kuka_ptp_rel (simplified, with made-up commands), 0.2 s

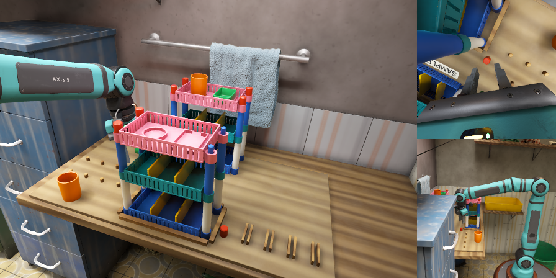R joints -9 -6 111 -13 75 -40, 589 35 109, 2 -21 -98, -79 59 -15, 36. Camera 111 -514 563, 75 46 -48, 55 -84 5

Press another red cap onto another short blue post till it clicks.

PTP_REL {A1 -0.19, A2 0.85, A3 1.19, A4 -1.10, A5 -1.25, A6 4.13}
